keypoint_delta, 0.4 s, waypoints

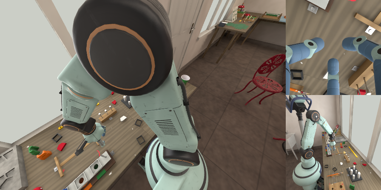R -238 574 148, 0 100 -2, -67 2 74, 31, tips 0 -24 146, 20 11 147, -20 11 146. Base. Camera 725, 0 78 63, 100 0 0

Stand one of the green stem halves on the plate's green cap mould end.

R589506624503501500498500509t500500500i500500500m500500500
